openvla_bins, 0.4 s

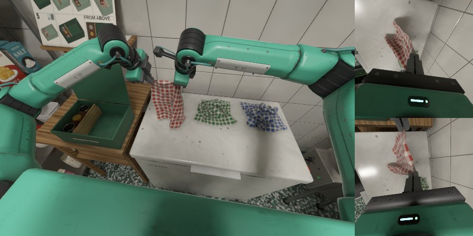R 1 -152 557, -17 17 97, 13 -97 20, 2. L -114 -164 565, 30 22 93, 14 -97 19, 2. Base. Head 9 52. Camera 653, 0 -62 -79

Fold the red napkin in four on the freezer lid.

131 128 128 128 128 128 8 125 128 128 128 128 128 8 128 128 128 128 128
